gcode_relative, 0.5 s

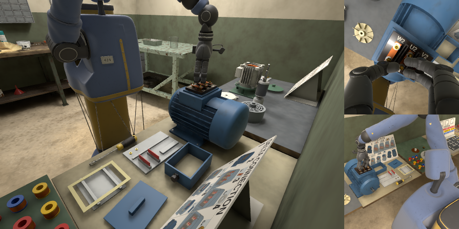R 662 181 268, 0 -1 -100, 59 -81 0, 9, tips 0 -16 159, 15 15 160, -15 15 160. Camera 1155 -418 534, -65 57 -51, 65 76 2

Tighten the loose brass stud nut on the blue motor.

G91 G1 X-3.2 Y2.9 Z-2.6 A0.2 B-0.1 C33.4 S0.0
M100 (thumb) 0.0 5.1 -0.1
M100 (index) 0.0 -4.3 0.3
M100 (middle) 0.0 -4.9 -0.1
